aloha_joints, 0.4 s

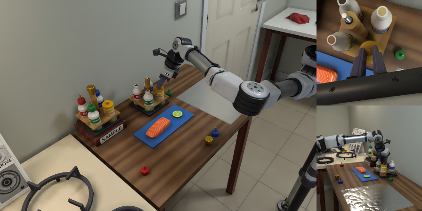R joints -73 97 82 98 -77 -80 130, 806 250 112, 42 19 -89, 41 -91 -1, 13. Torso joints 588. Base. Camera 207 989 735, 50 -61 -62, -79 -61 -5
[-1.275, 1.695, 1.426, 1.707, -1.343, -1.389, 2.264, 0.12, 0.588, 0.000, 0.000, 0.000]

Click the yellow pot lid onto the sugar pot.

[-1.266, 1.686, 1.434, 1.691, -1.354, -1.397, 2.274, 0.06, 0.587, 0.000, 0.000, 0.000]
